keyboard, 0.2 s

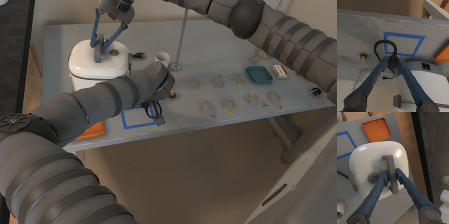R -175 474 680, -46 88 -14, -88 -47 -6, 16. L -5 617 571, -9 87 49, -98 2 -21, 24. Camera 1473, 9 75 65, 99 -12 0

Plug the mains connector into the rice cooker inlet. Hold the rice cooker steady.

R> d4 r1 w1 q1 x16 L> x24
